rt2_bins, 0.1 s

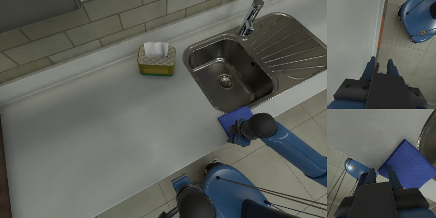R 331 -300 24, 0 -7 -100, 0 -100 7, 35. L 499 -42 86, 7 -12 -99, -70 70 -14, 36. Camera 577 -65 698, 11 -36 -93, -95 -31 1

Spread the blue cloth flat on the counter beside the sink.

0 128 128 126 128 128 128 159 128 128 128 128 128 128 158
